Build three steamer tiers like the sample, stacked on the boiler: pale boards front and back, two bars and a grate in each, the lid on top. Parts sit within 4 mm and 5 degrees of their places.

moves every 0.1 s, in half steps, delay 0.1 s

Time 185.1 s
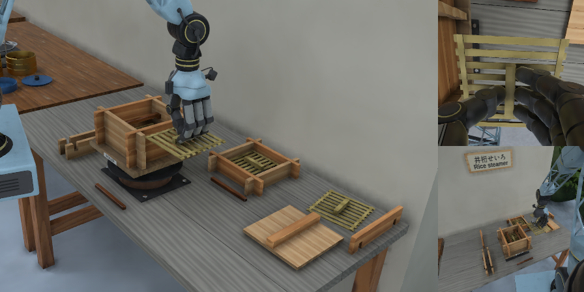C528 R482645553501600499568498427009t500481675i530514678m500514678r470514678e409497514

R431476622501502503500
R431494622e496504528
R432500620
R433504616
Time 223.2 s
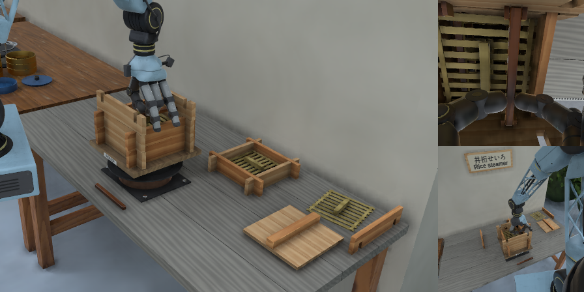C528 R453651584502600494567494426010t500482658i530607671m500515660r470600674e404497526

Rr500516489
Ri500507494r500513490
Rr500511492
Ri500505496
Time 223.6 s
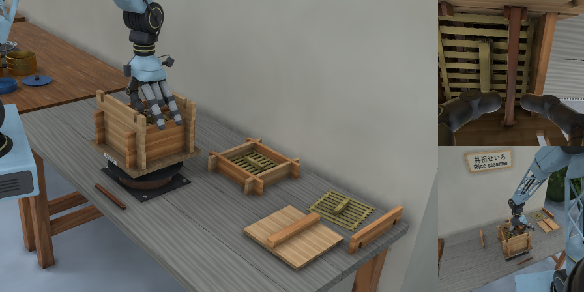C528 R453651584502600494567494426023t500476658i530616665m500522660r470620661e404497526

R499492496500504500500i500505496r500503498
R499480491499508502500i500506495
R500454477497522503500i500505495
R501426460495542507500i500505495
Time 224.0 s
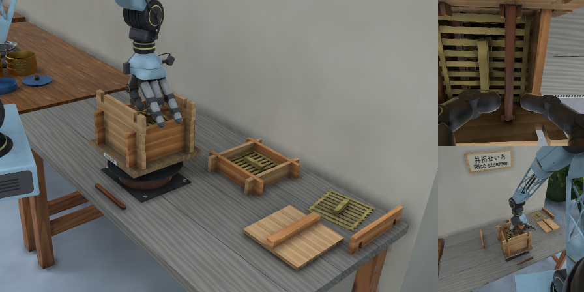C528 R453648582501600493564494423024t500475658i530620661m500522660r470624658e402496525

R501420443494556511500
R502442435495564513500
R503474431497568516500
R501492430497568516500
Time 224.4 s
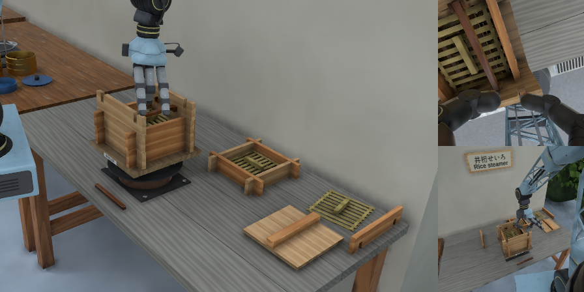C528 R453635571492599492529495404024t500475658i530624657m500522660r470624657e393493517

R501498426498568516500
R503498427501568515500
R503502427503568516500
R501506426504568514500
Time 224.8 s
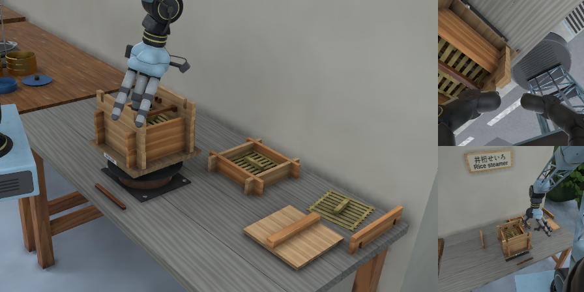C528 R452634556479598500481496402024t500475658i530624657m500522660r470624657e392492513

R500526428506566513500
R500556428506564513500
R500584439507556511500
R501602454506540506500
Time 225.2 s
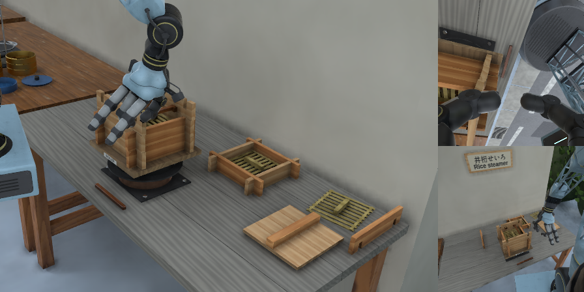C528 R452642542473595516438496421024t500475658i530624657m500522660r470624657e393492509

R499608472503524503500e595528502
R500612487
R499612496
R498610499
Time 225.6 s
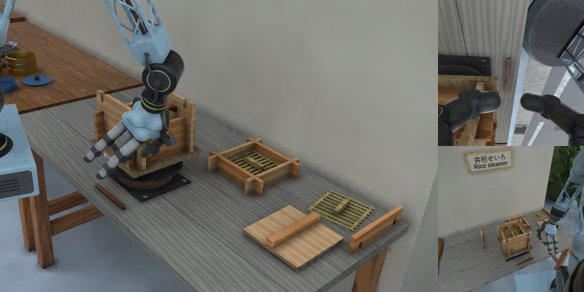C528 R452662538473594522427496432024t500475658i530624657m500522660r470624657e413498509

R500606500
R500602500
R500584500
R500554500
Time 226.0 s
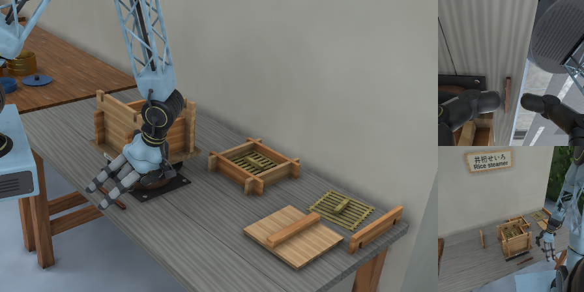C528 R452686537473594522428495431024t500475658i530624657m500522660r470624657e436510511

R500524500
hold
R500500500
R500500500
hold
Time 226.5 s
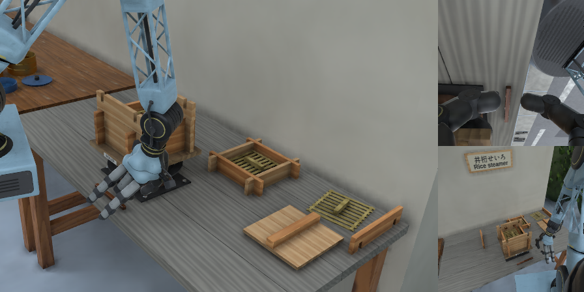C528 R452691538474594522428496431024t500475658i530624657m500522660r470624657e443515511

R497506503502500501500
R490518511505500504500
R477532522511500510500e549538469
R466542535516500516500e569556454
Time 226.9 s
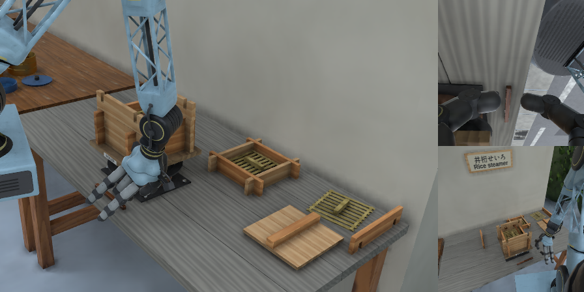C528 R451694539472593524428496431024t500475658i530624657m500522660r470624657e445516510

R460548541521502518500e579572445
R456552546523502519500e584584443
R461550539521500518500e576586446
R468542529516500514500e562576456
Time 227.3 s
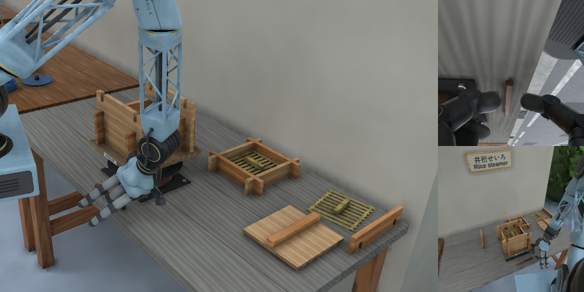C528 R442704548461585536428496431024t500475658i530624657m500522660r470624657e460530502

R481532517510500508500e543556469
R491522507
R499514502
hold
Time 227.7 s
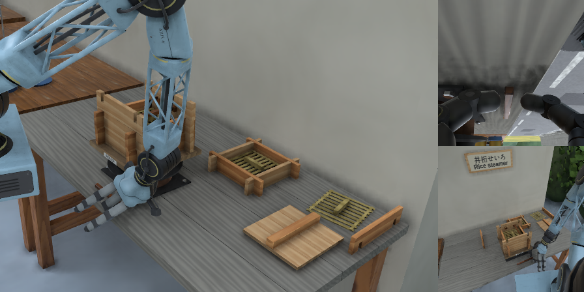C528 R439710551457580541428497430024t500475658i530624657m500522660r470624657e469542496

R500500500
hold
hold
Rt500504500m500496500
Rt500505500m500495500
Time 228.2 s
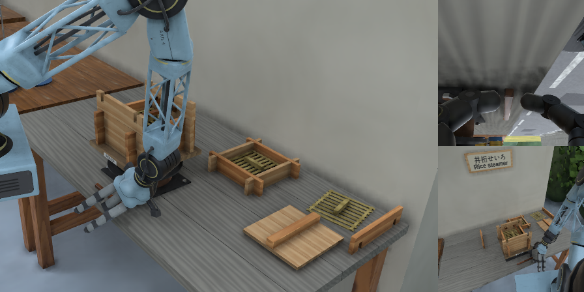C528 R439710551457580541428497431024t500475658i530624657m500522660r470624657e470542495

Rt500505500m500495500
Rt500504500m500495500
Rt500503500m500495500
Rt500503500m500495500
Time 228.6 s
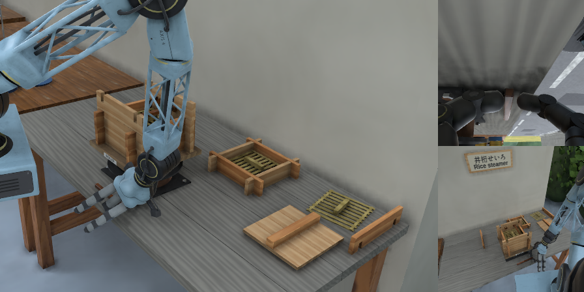C528 R439710551457580541428497431014t500480658i530624657m500517660r470624657e470542495

Rt500504500m500495500
Rt500504500m500495500
Rt500500499m500498499
Rt500501498i500497503m500496497r500497503
Rt500502498i500494505m500495496r500493506
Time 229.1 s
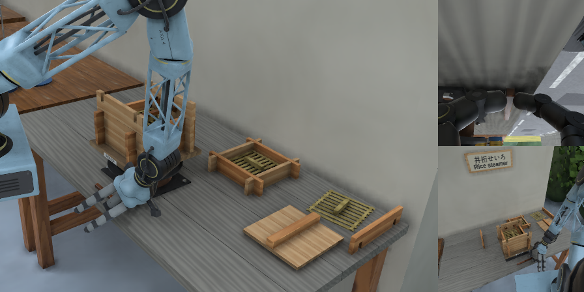C528 R439710551457580541428497431006t500483659i530624657m500513661r470624657e470542495

Rt500504498i500493506m500494497r500493506
R503500497i500492506r500492506
R510498491i500492506r500492506
R520498479i500492506r500492506
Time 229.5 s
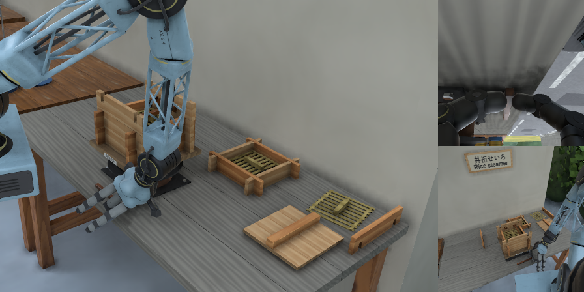C528 R439710551457580541428497430005t500483658i530616664m500511659r470616664e470542495

R528498468i500492505r500492505
R540500459499498502500i500492505m500495498r500492505
R553500453500494500500i500492505r500493505
R563500454500484500500t500504498i500492505r500492505
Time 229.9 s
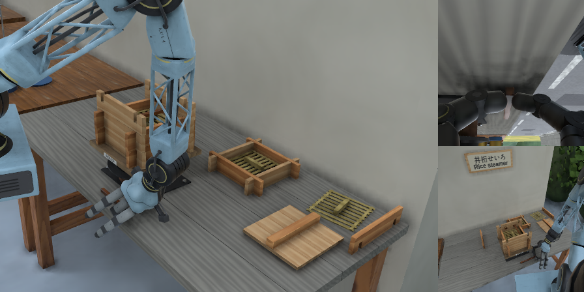C528 R446709544456580540429496430005t500483658i530607670m500511660r470607671e469541494

R571500455500472500500i500492504m500494497r500495503
R577502463499466502500i500493504r500501499
R576502470499466502500i500494503r500501499e513520536
R573502475500470500500e513520528
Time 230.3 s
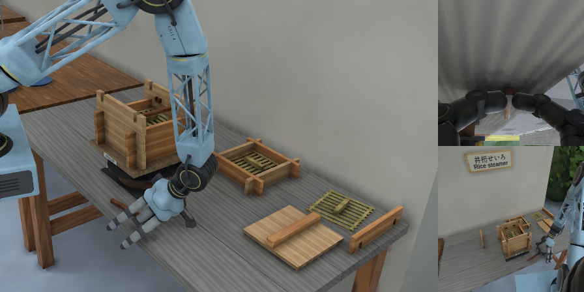C528 R460709535449580532443497418004t500483658i530598675m500511660r470603673e470542500

R565502478498476499500r500497501e512518519
R550500484498486499500e511514512
R536502489500492500500r500496502
R523502495i500493503r500496502
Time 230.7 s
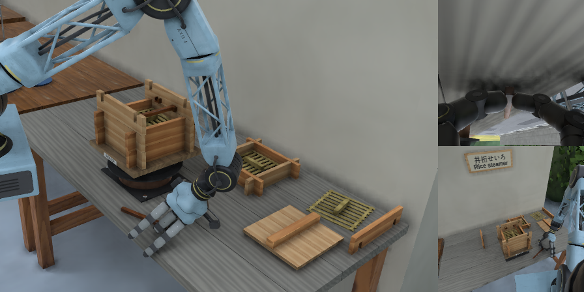C528 R471709530445580524454495411004t500483658i530602673m500511660r470600674e472545503

hold
R508502503
Ri500491504r500498501
hold
R500500500500500500500
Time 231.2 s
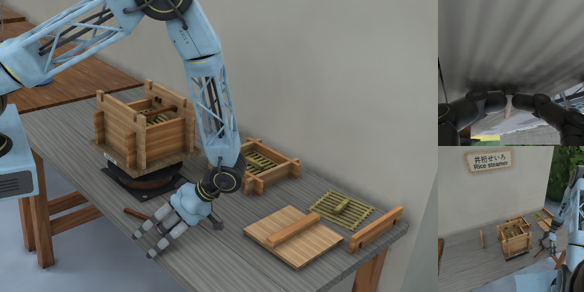C528 R473709529445580524454494411004t500483658i530605671m500511660r470596676e472546504

Ri500494504r500499500
hold
Ri500494503r500499500
R500500500500500500500i500492504
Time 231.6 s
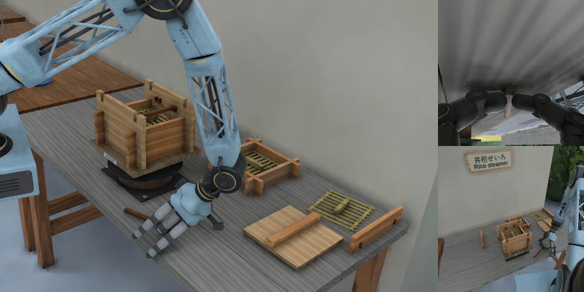C528 R473709529445580524453493412004t500483658i530604672m500511660r470595676e472546504

hold
hold
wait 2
Rt500502499i500497502m500497499
Rt500501500i500501500m500499500
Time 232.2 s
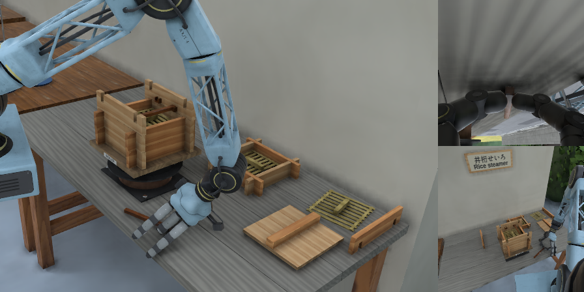C528 R473709528444580523453493412004t500483658i530601673m500511660r470594676e472546504

Rt500499500i500499500m500501500
Ri500499500
Rt500498500m500502500
Rt500498500m500502500
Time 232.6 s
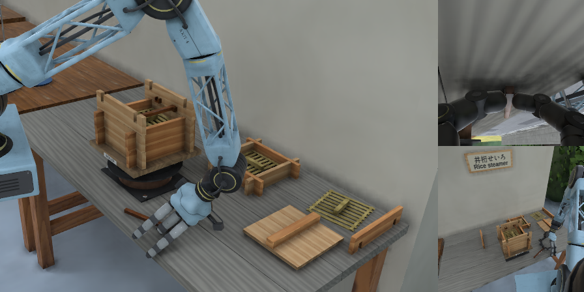C528 R473709528444580524453493412006t500482658i530603672m500512660r470594676e472546504

Rt500495500i500499501m500506500r500502499
Rt500496500i500506496m500506500r500515492
Rt500498500i500515490r500520489
Ri500516490m500503500r500522486
Ri500512492r500516489
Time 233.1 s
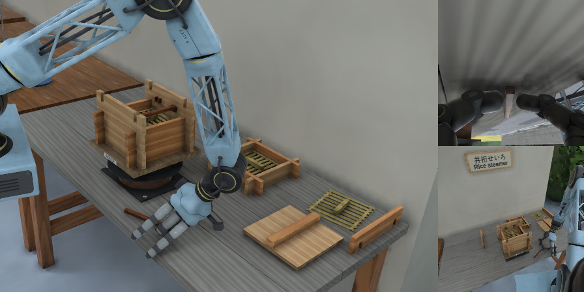C528 R473709529445580524453493412016t500478658i530609668m500518660r470606671e472546504

Ri500508494r500511491
R501494503503498499500i500504496
R502486505503494497500r500502498
R499466508501494490500i500505496r500505496e474462495
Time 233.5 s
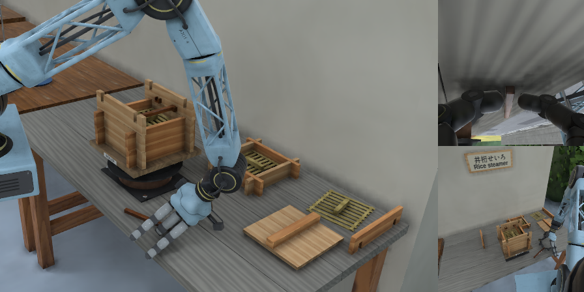C528 R473709529445580524453494412017t500478658i530620661m500519660r470621661e472545504

R490442511494496481500i500503497r500505496e445426506
R484432509487498472500i500505496r500504496e419402524
R476446513481500464500i500502498
R474468514478500460500r500502498
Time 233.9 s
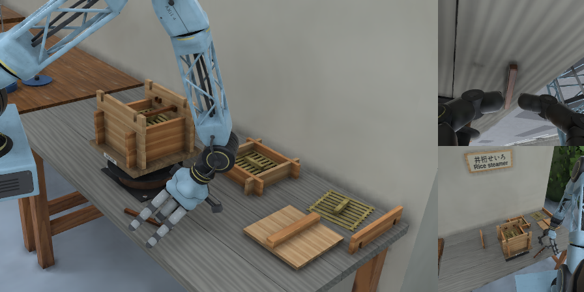C528 R472699530454587519456497410017t500478658i530623658m500519660r470624658e462532505

R472482513478500460500r500503497
R476496513479500463500
R479508512482500468500r500504496e454472564
R481512510483498471500e464484566
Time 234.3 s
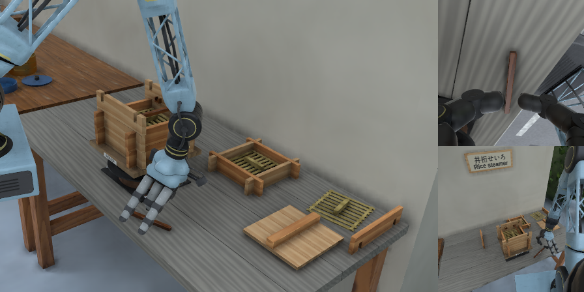C528 R468695533479598506454496411017t500478658i530625657m500519660r470622660e446518518

R485516507488498474500
R487520506490500481500
R493518502493500489500
hold
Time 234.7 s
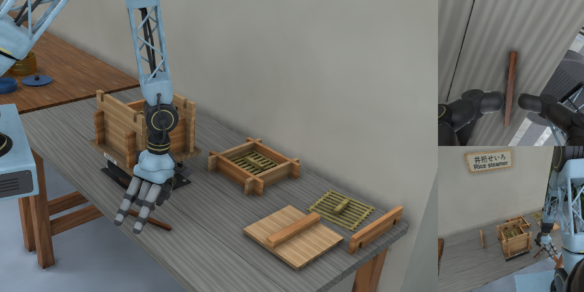C528 R465698534496600498454497411017t500478658i530625657m500519660r470622660e441517530

hold
hold
R497514503500504500500
R492530504500506500500
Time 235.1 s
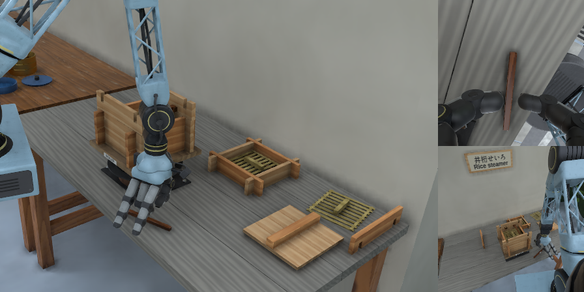C528 R464699534499600496454496411017t500478658i530625657m500519660r470622660e440518533

R492542504500506500500
R493542502500506500500
R496534501
R498524499
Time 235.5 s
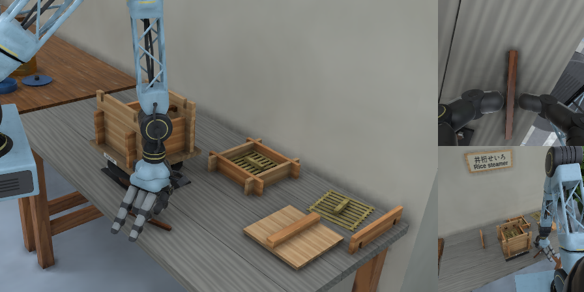C528 R463705535498600496451496413017t500478658i530625657m500519660r470622660e446523536

R500512500
hold
R500500500
hold
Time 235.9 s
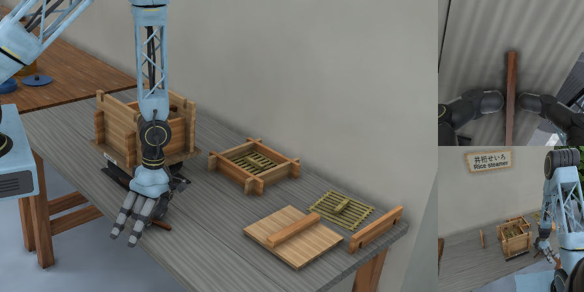C528 R463710535498600496450496413017t500479658i530625657m500519660r470622660e449526537

Rt500502500m500498500r500503497
Rt500505500m500495500
Rm500495500
Rt500504500m500495500
Rt500504500m500495500
Rm500495500
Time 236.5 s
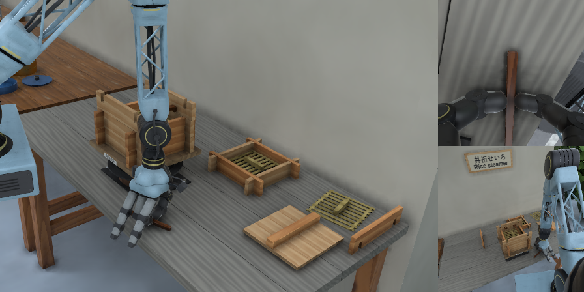C528 R463710535498600496450496413007t500483658i530625657m500514660r470621661e449526536

Rt500499500m500499500
Rt500500498i500498502m500496497r500503497
R500500500t500502498i500493506m500495496r500499501
R500488500m500496497r500496503
R500470500t500503499i500492506m500496499r500495504
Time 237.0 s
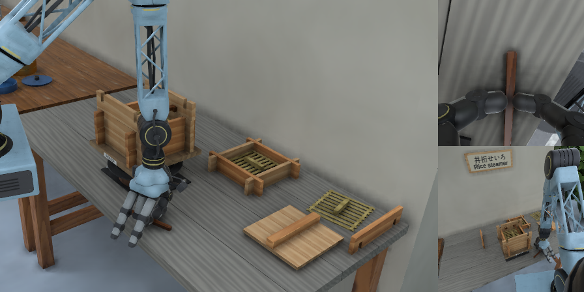C528 R463710535498600496450496413005t500483658i530621660m500511659r470619662e449526536

R502436501t500504498i500492506m500495498r500494504
R502408501i500492506r500492506
R503392499i500492505r500492505
R500390500i500492505r500492505
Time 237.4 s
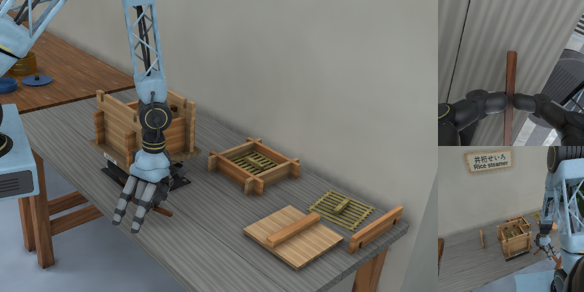C528 R463695535499600497450496413004t500483658i530612667m500512660r470612667e439516534

R502390501i500492505e391432466
R500388500i500492505r500494504e393438460
R503388499i500492504r500494503e395446454
R501390503
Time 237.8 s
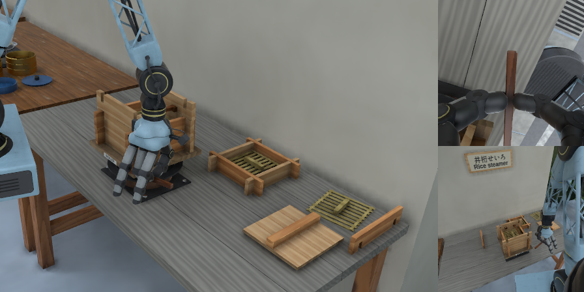C528 R463672535499600497450497414004t500484658i530602673m500512660r470604672e416502527

R499390510499496502500
R496390524499488502500i500496502r500497501
R490390558499470502500r500496502
R481392595499452502500
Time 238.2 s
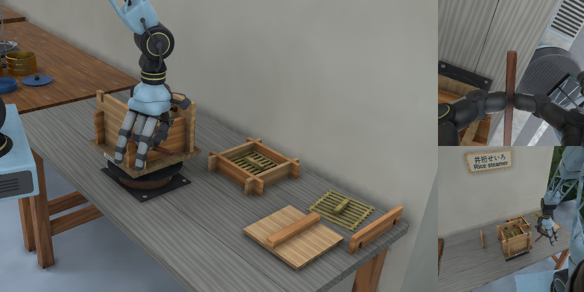C528 R463650538499600497455497411004t500484658i530597675m500512660r470599675e395493517

R473394624499438502500r500496501
R470404634499432502500
R468434637499430502500
R468466639499430504500
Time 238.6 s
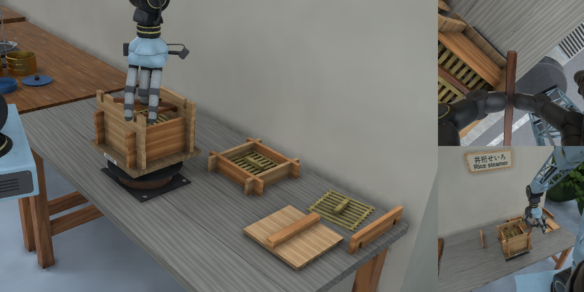C528 R457629562501600496496496400004t500484658i530595677m500512660r470594676e383490512

R470492640499430504500
R470508638501432503500
R471530630501434503500
R473550618501440503500
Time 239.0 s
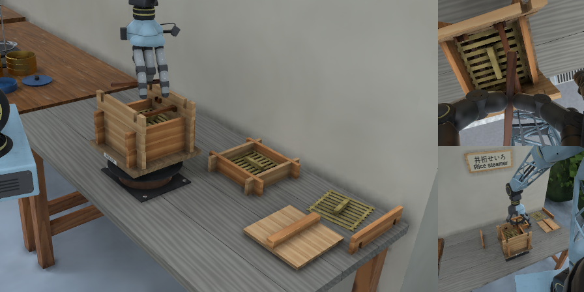C528 R451628590501600495544494410004t500484658i530595677m500512660r470594676e387492521

R481552584502458501500
R490538547502476501500
R496518518
hold
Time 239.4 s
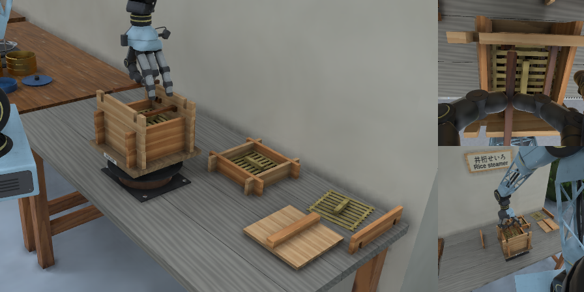C528 R448637605502600494566494425004t500484658i530595677m500512660r470594676e394497534

hold
hold
R501508498503500499500
R500516500503498497500
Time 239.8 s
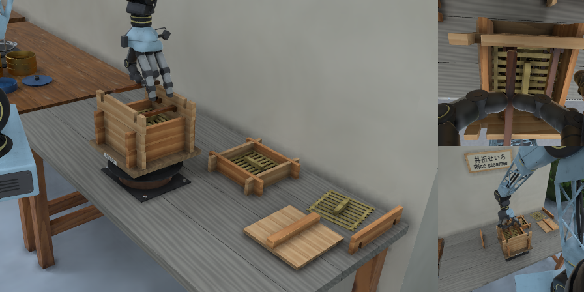C528 R448637606502600495566495425004t500484658i530595677m500512660r470594676e395497535

R500520500
R499522497
R501528498
R500532500
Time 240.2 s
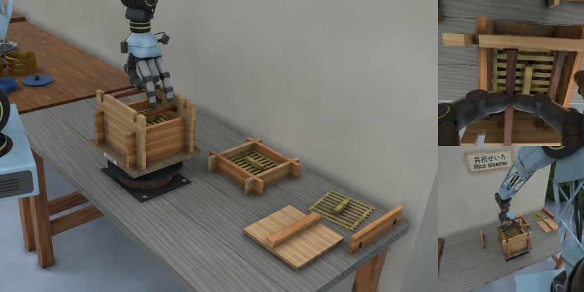C528 R448641606503600496567495426004t500484658i530595677m500512660r470594676e396497536

R500532500
R500530500
R501524498
R500522500
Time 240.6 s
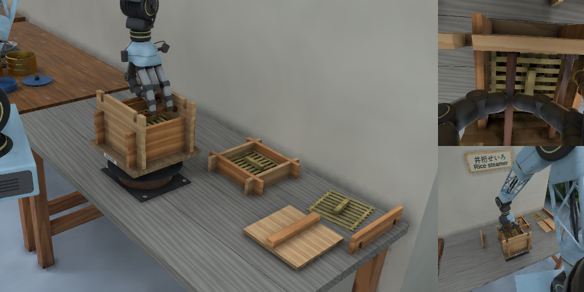C528 R448647605503600496567495426004t500484658i530595677m500512660r470594676e398499539

R500518500
R500512500
hold
hold
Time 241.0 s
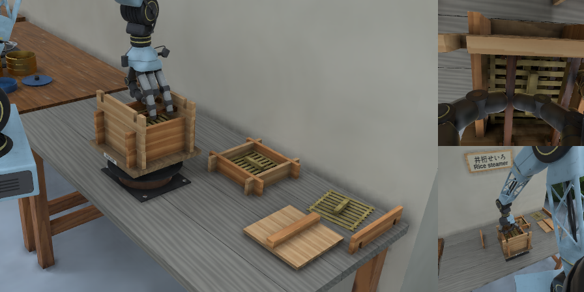C528 R448651606503600496567495426004t500484658i530595677m500512660r470594676e400500541

R500500500
hold
Rm500496498
Rt500501500m500499500
Rt500499500m500501500
hold
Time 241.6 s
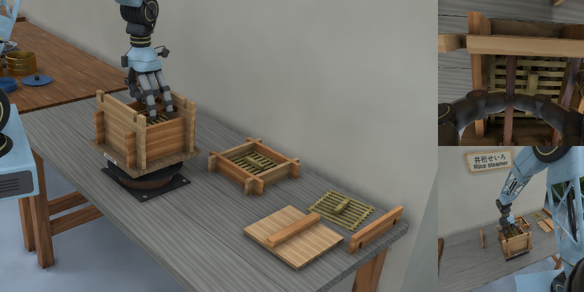C528 R448651606503600496567495426006t500483658i530595677m500512660r470594676e400500541

Rt500498500m500502500
Rt500498500
Rt500496500i500504498m500504500r500504498
Rt500495500i500512493m500506500r500512494
Rt500497500i500517491r500516491
Ri500516490m500504500r500520488
Ri500516489
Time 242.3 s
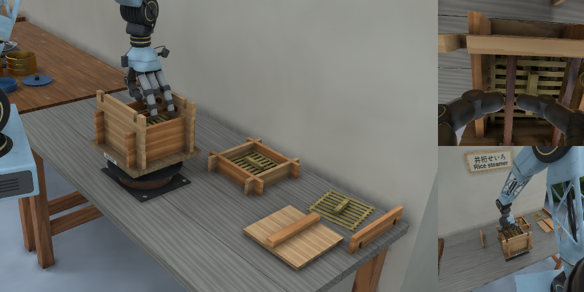C528 R448651606503600496567495426016t500479658i530605671m500518660r470604671e400500541

Ri500513490r500510494
R500498500i500510492r500507495
R500484500r500507495
R500468500i500503498
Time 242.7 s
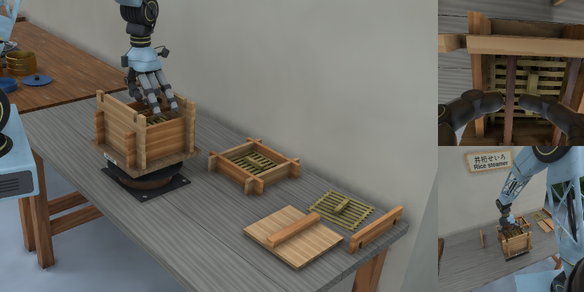C528 R448651606503600496567495426018t500478658i530622659m500519660r470620661e400500541

R498458499
R499460497
R500468500
R500476500i500501499
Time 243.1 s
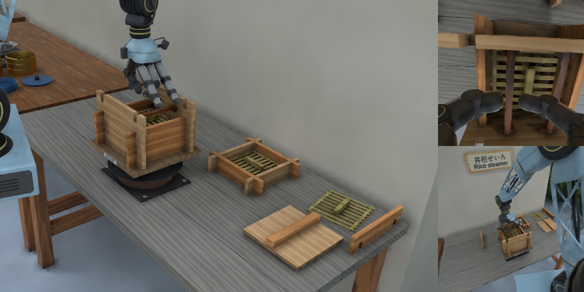C528 R448645606503600497567495426018t500478658i530625657m500520660r470624657e397498537

hold
hold
R500500500
hold
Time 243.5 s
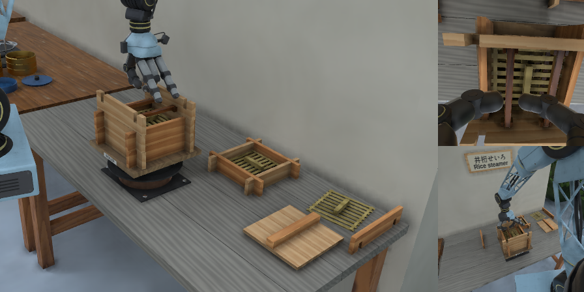C528 R448641606503600496567495426018t500478658i530623658m500520660r470624657e396497536

hold
Rt500492508i500497502m500507506r500496503
Rt500473519i500490508m500530518r500485511
Rt500446521i500480514m500549520r500474517
Rt500443512i500475514m500557512r500473516
